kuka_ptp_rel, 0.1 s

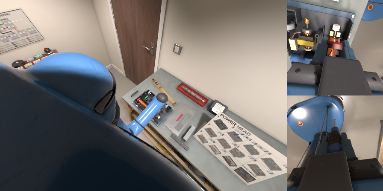R joints 4 -42 108 0 -66 1, 139 -220 797, 0 0 -100, -9 -100 0, 30. L joints 0 -2 107 0 -105 -91, 423 215 937, 0 0 -100, -100 2 0, 36. Torso joints 814. Base. Head 44 56. Camera 81 49 1728, 40 39 -83, 70 -72 0

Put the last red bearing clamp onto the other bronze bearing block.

R: PTP_REL {A1 0.22, A2 -0.03, A3 0.01, A4 0.01, A5 0.03, A6 -0.23}
R: GRIP(0.1)
L: PTP_REL {A1 -0.13, A2 -0.10, A3 -0.76, A4 -0.02, A5 0.87, A6 0.12}
L: GRIP(0.8)
